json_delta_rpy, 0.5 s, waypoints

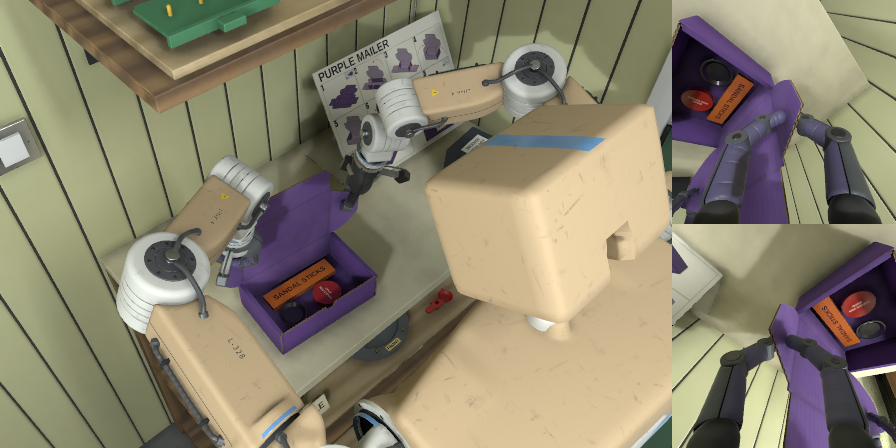R 543 -141 177, 37 6 -93, -68 70 -22, 0, tips 0 -8 146, 0 9 145. L 538 123 177, 38 -5 -93, 65 73 22, 0, tips 0 12 147, 0 -4 145. Base. Camera -140 397 1053, 54 -41 -74, -60 -80 0

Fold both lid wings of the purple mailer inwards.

{"right": {"position": {"x": -13.7, "y": 21.8, "z": -1.3}, "rotation": {"roll": 4.7, "pitch": 6.6, "yaw": -32.6}, "thumb": {"thumb_x": 0.0, "thumb_y": 10.1, "thumb_z": -4.6}, "index": {"index_x": 0.0, "index_y": -9.2, "index_z": -3.1}}, "left": {"position": {"x": -13.0, "y": -21.1, "z": -2.1}, "rotation": {"roll": -4.6, "pitch": 6.4, "yaw": 33.0}, "thumb": {"thumb_x": 0.0, "thumb_y": -9.9, "thumb_z": -5.0}, "index": {"index_x": 0.0, "index_y": 8.4, "index_z": -3.8}}}
